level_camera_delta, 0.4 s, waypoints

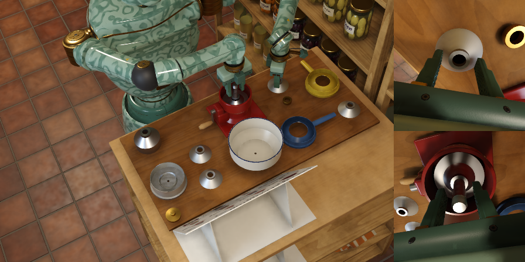R 17 1382 1172, 0 100 0, 88 0 47, 40. L 181 1485 1300, 1 100 0, -27 0 -96, 50. Base. Camera 1533, -7 81 59, 100 8 0

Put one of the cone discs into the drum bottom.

R500500500 L500500500500500500450 B500500500
